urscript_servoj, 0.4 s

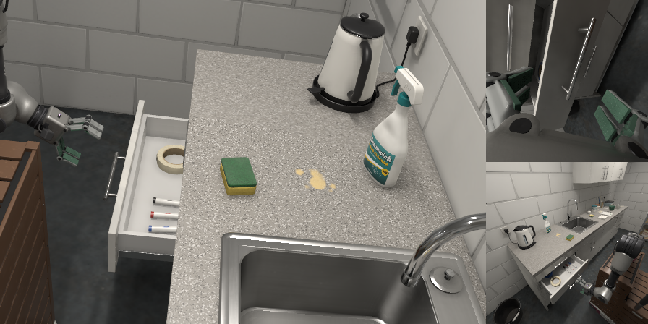R joints -91 61 118 -89 58 90, 463 426 100, 85 0 -53, -53 1 -85, 112. Camera 734 -918 1186, 9 78 -62, 99 0 14
servoj([-1.5871, 1.0633, 2.0633, -1.5471, 1.0170, 1.5696])
rq_move(0)

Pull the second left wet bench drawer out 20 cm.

halt
